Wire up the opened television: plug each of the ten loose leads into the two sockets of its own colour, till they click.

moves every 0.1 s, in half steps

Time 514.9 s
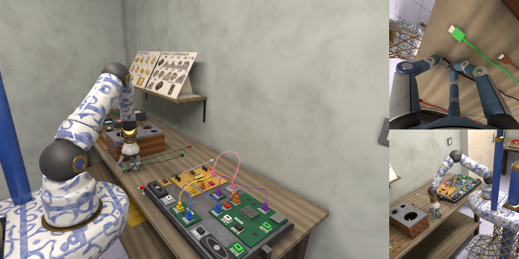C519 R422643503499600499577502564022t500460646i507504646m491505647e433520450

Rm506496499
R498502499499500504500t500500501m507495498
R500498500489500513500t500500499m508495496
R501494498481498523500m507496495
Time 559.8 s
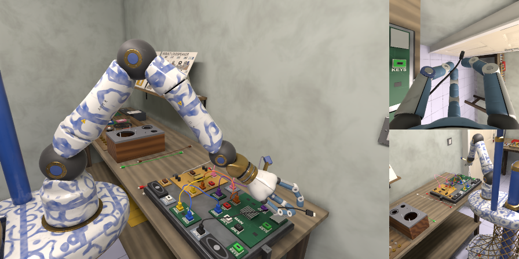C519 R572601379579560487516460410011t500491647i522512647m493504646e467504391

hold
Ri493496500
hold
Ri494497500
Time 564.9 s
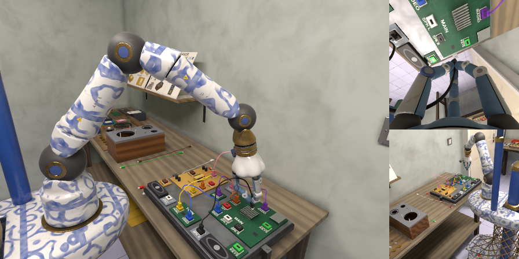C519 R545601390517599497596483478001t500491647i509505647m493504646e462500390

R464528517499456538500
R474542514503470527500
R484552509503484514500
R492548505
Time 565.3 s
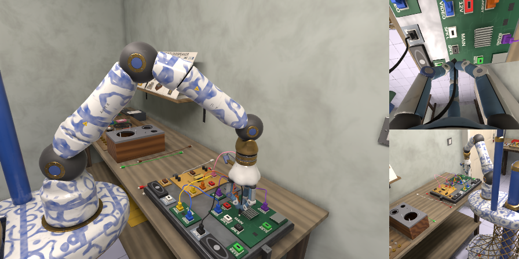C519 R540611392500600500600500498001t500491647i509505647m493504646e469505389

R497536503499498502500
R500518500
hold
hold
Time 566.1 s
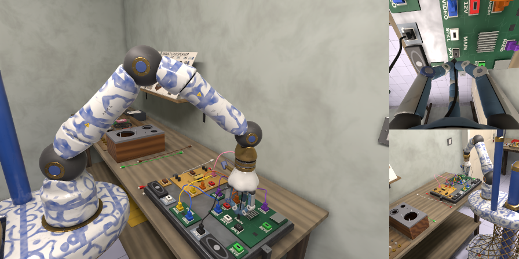C519 R539615393500600500600500507001t500491647i509505647m493504646e471507389

R497504503500452500500
R497504503502442501500
R499504502502438501500
R499504502500436500500
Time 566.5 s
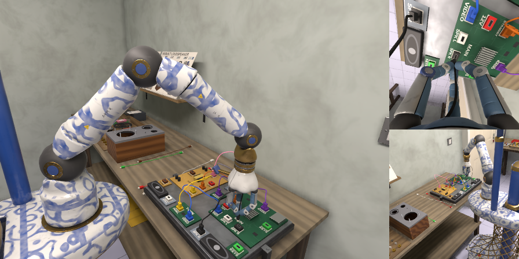C519 R539616393499600501587500549001t500491647i509505647m493504646e472508386

R499504502501436498500e502502477
R499504504501438498500
R499504502500440500500
R499506504500444500500
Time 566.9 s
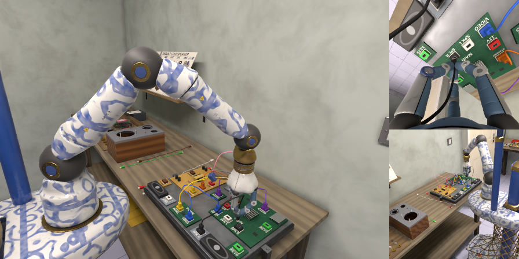C519 R539617394500600501555500584001t500491647i509505647m493504646e472508382

R499508502500456500500
R501508503500472500500
R504508501500486500500
R504508501
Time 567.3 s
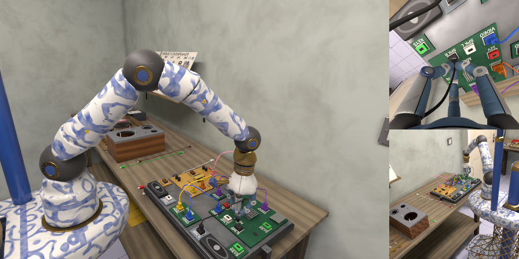C519 R539619395499600501538499592001t500491647i509505647m493503646e474509380

hold
R500502500
hold
hold
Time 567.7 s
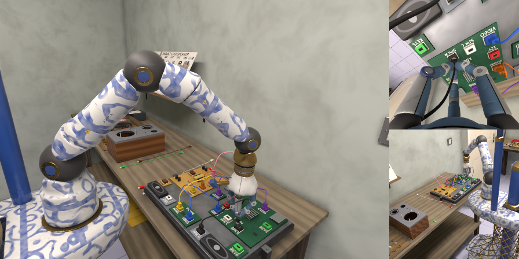C519 R539619395499600501538499592001t500491647i509505647m493503646e474510380

hold
hold
R497502508484500492500
R495506513465498485500
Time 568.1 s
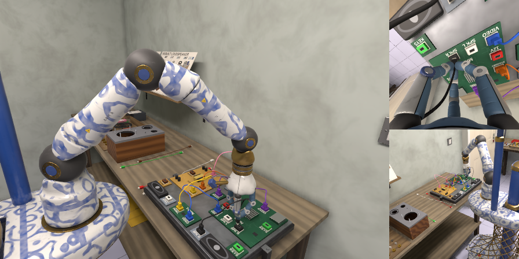C519 R539620395503600493538505592001t500491647i509505647m493503646e474509383

R495506519459498483500
R496506516463498484500
R497502508478498490500
hold
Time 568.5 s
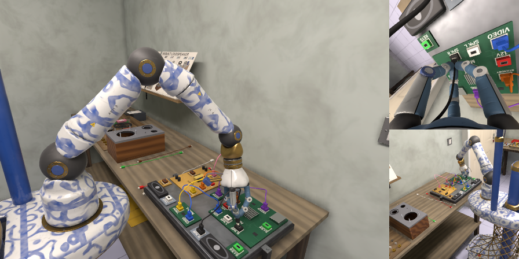C519 R539621397512595473538521590001t500491647i509505647m493503646e471508397

hold
hold
hold
hold
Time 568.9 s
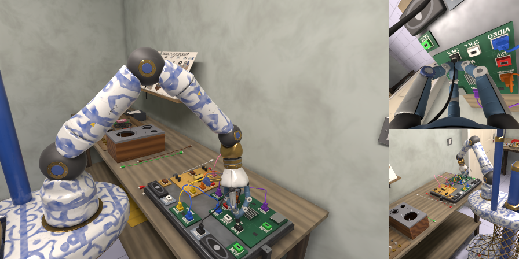C519 R539621397513595472538521590001t500491647i509505647m493503646e471508397

hold
hold
R503502499
R503504497
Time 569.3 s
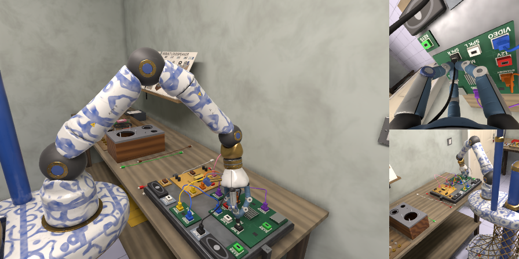C519 R539621397513595472538521590001t500491647i509505647m493503646e471508397

R503504497
R503502499
R502502501
R502504501
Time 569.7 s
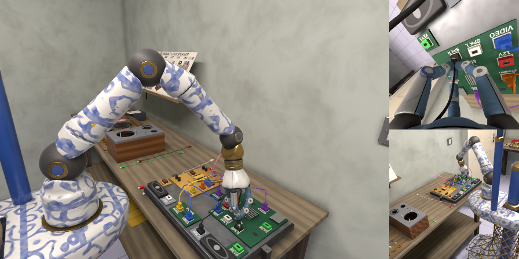C519 R540622397513595472538521590001t500491647i509505647m493503646e472509397

hold
R500502500
hold
R497502501500498500500
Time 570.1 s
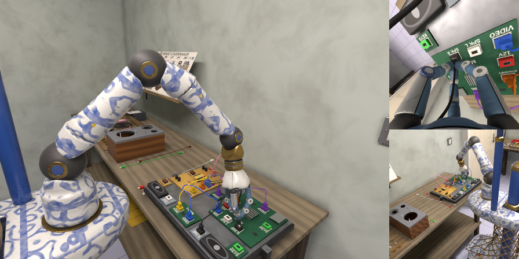C519 R540622397513595472538521590001t500491647i509505647m493503646e472509397

R497502501500482500500i497498498
R495502502498466499500i496497498
R495500502498458499500
R496500501500458500500i498499499
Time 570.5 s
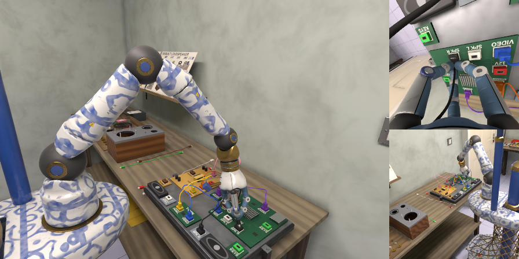C519 R539622397520595476514522597001t500491647i508505647m493503646e470507396

R496500499500466500500
R498500499500478500500
R500500500500488500500
R500502500502496501500
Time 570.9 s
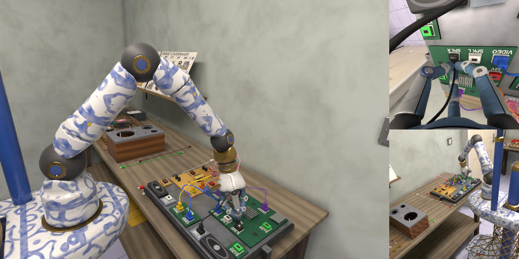C519 R538623397523595479499522598001t500491647i509505647m493503646e469506393

R502502494510502508500t500501499
R505502491521506514500t500502498
R509504488524506517500
R509504488524504517500t500503498
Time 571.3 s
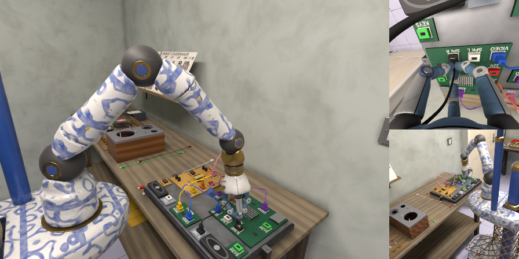C519 R539623396512599492501508600001t500491646i508505647m493503646e471507385

R507504488524506517500i497498500
R507504488525506518500t500504499i496498500
R509504488525506518500i495497500
R508504490520504516500t500503499i495497499
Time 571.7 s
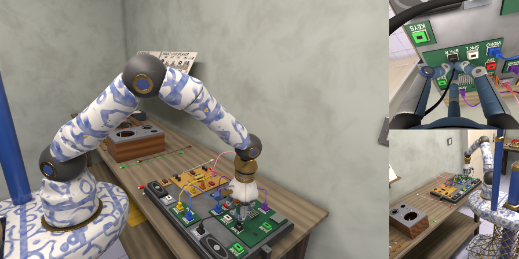C519 R540622394500600509505491599001t500491647i508504648m493504646e476512374

R504506495501502504500t500503499i494497498
R499506502482502496500t500502499i494497497
R498504506483500494500t500501499i493497496
Ri493497495
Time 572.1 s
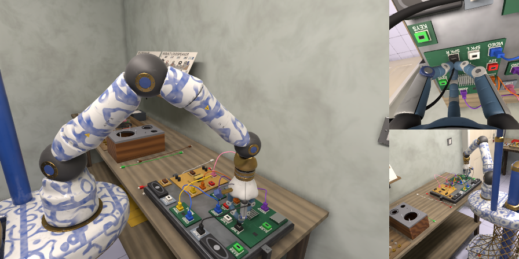C519 R540622394501600501505498600001t500491647i508504647m493504646e476512376

Ri492498494
hold
Ri491498494
hold
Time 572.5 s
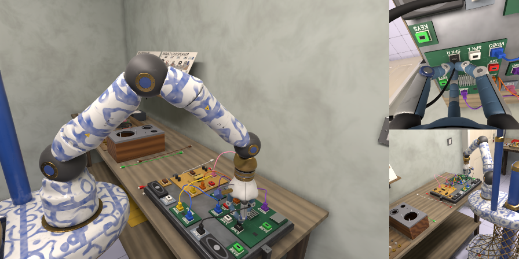C519 R541623394501600501505499600001t500492646i508505646m493504646e476512377

Ri490496495
Ri489495496
R500502500
R500506500i489494497
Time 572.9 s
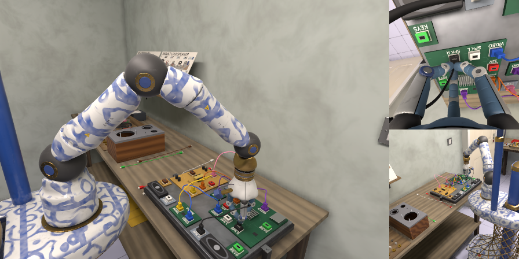C519 R540623394501600501505499600001t500490647i506504646m492503647e476512377

R500510500
R502514501i492496498
R503518499i495497498
R503520499i501501499
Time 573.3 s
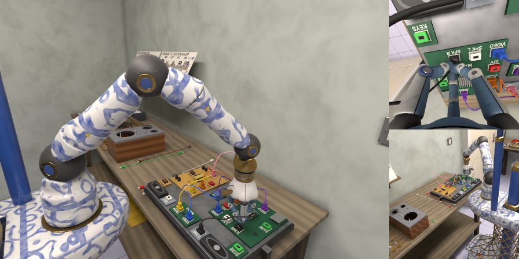C519 R541624394502600501506499600000t500489647i499499644m489504648e476512377

R500520500i509506502
R497520501
R497522501t500504499i514507506
Rt500506498i519509509
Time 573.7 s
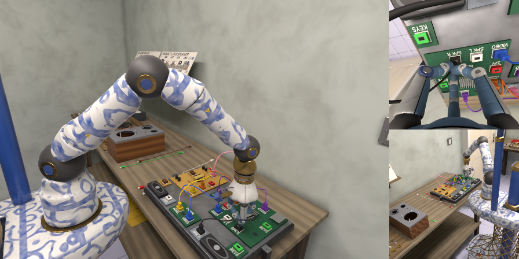C519 R541625394502600501506499600000t500490647i500501641m489506648e477513377

Rt500508498i520507509
Rt500509498i521506509
Rt500510498i521505509
R500520506501500503500t500509497i522503508
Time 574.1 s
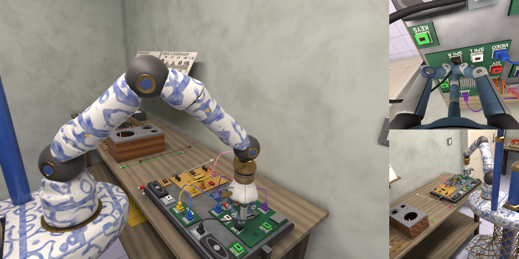C519 R540625393502600501506499600000t500492648i502503642m489507648e477513377

R497522508
R497524509
R497526509
hold
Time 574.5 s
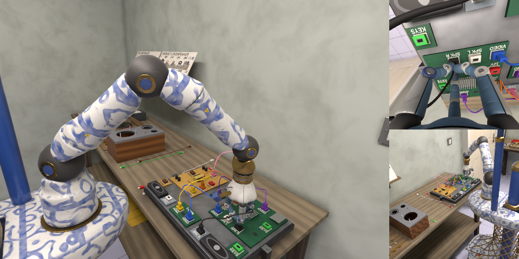C519 R539625394501600501506499600001t500494647i505504642m490508648e477513377

hold
hold
hold
hold
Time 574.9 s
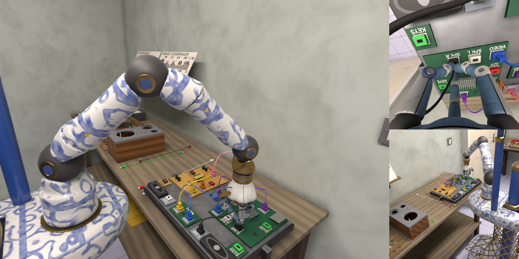C519 R539625394501600501506499600001t500494647i506504642m490508648e477513377

hold
R503516503t500498500i496497500
R501510503t500499500i496496500
R502502501
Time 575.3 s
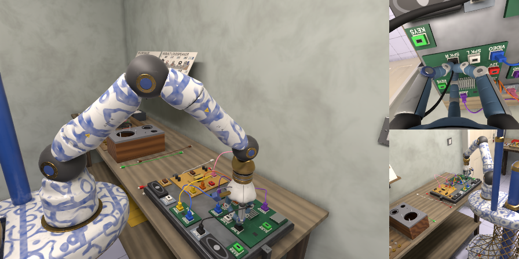C519 R539625394501600501506499600001t500492647i504502643m490507648e476512377

R503496499i497497500
Rt500502499i501500502m506496497
Rt500502499i502501503
Rt500501499i503502503m506495496
R500500500m507495496
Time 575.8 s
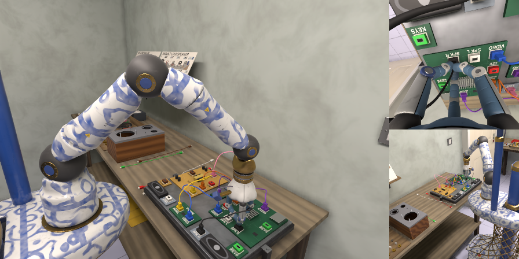C519 R540624394501600501506499600001t500490648i505502645m492506647e476512377

R500500500500506500500
R498500499500530500500
R498500499500556500500i503503502
R498498499500570500500i502502502m506495496
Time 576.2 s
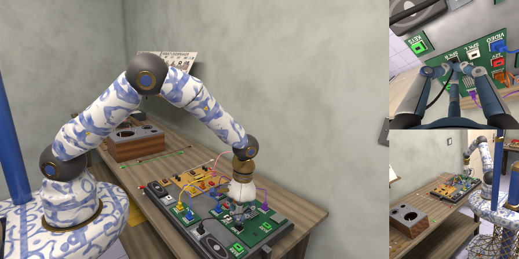C519 R539624394501600501534499594001t500490648i506503645m493506647e476511379

R498498499500572500500i503503503m507495496
R498498499500570500500i503504503
R498500499500570500500i503504503
R498500499500572500500i503505503
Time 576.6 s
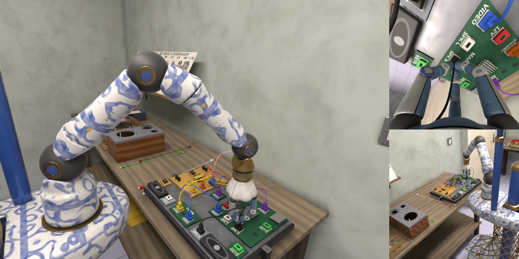C519 R540624394502600500578498562003t500491647i509506649m494508647e475510384

R496500499501572503500i500501500
R496500499501572503500i498498498
R496500501500572500500
R497500501500570500500
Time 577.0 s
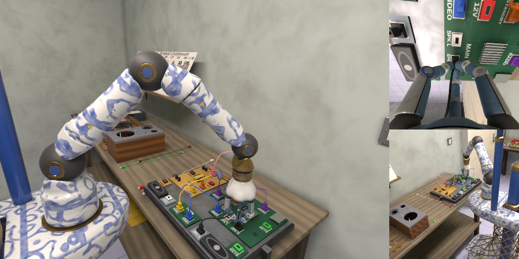C519 R539624394502600499599499512002t500491647i509505648m496506646e475510389

R497500501500570500500
R497500501500572500500
R497500501500572500500e501502515
R497500501500570500500
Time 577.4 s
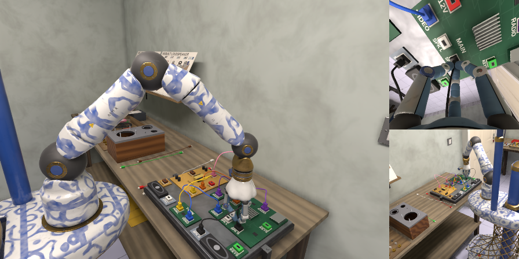C519 R539624394501600498591498459002t500491647i509505648m496506646e474511393

R497500501502566501500
R497500501502540501500
R497498501499514502500
Ri497499499
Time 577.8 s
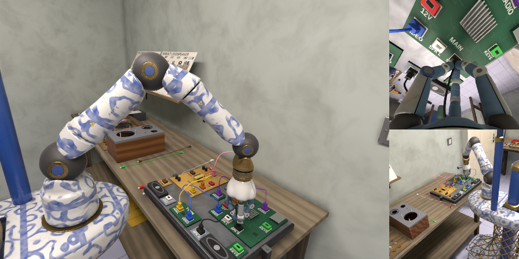C519 R539624394500600498577499437002t500491647i510505648m496507646e474511396

R497500501500498500500
hold
hold
Rt500494499i505503500m493499500
hold
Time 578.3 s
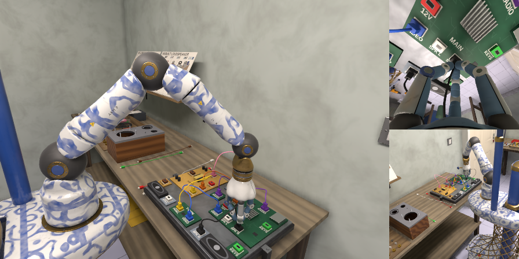C519 R539624394500600498578499437003t500490647i510505648m496507646e474511396

Rt500494499
Rt500494499i505503500m494501500
Rt500493499i505503499m495503499
Rt500492500
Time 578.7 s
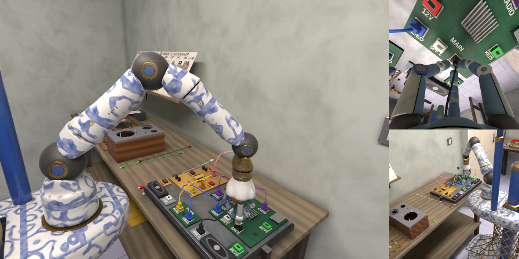C519 R539624394500600498578499437015t500483646i515508648m489506646e474511396

Rt500490501i504503499m495503500
Rt500489501i504503499m494504501
Rt500489501i505503499m493504501
Rt500489500i506503500m493504501
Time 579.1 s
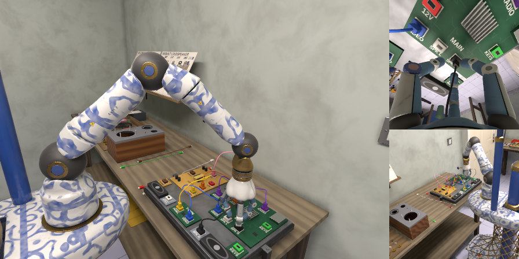C519 R539624394500600498578499438034t500469646i520512646m482511646e474511396

Rt500492500i507504501m493504501
Rt500495500m493504501
R500496500i501501500m499500500
R500478500i501501500m499500500
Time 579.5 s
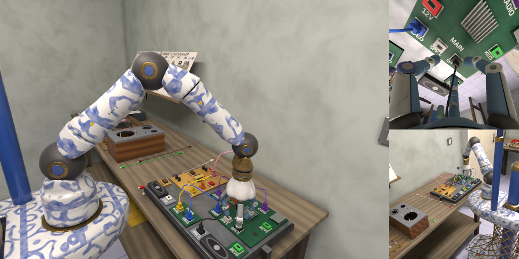C519 R539623394500600498578499438049t500461647i526515647m475515647e474511396

R500458500m499500500
R498440499m499501500
R500426500
R497410503i501500500m499501500
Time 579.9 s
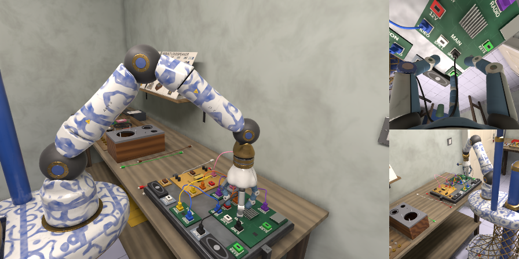C519 R539613394501600499578499438050t500461647i527516647m474515647e469506395

R485402512500498500500
R455424535500490500500
R425456560497484501500m499501500
R409480575497474501500
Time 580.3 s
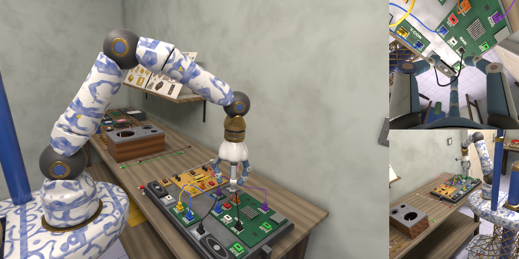C519 R530595402501600498582498443051t500461647i527516647m473516647e456497396

R403494580497466501500
R402500582497462501500m499500500
R402500582496460501500
R400500581496460501500
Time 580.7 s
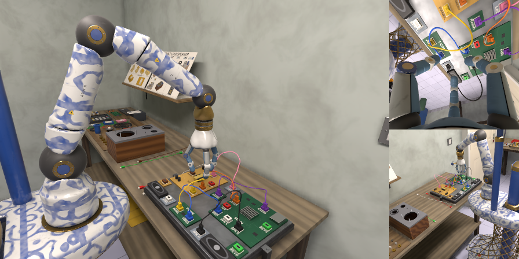C519 R511594417503600496593496464052t500461647i528516647m473516647e440490396

R400500581497460503500
R402500582497460503500
R402502582497460503500
R402502582497462503500
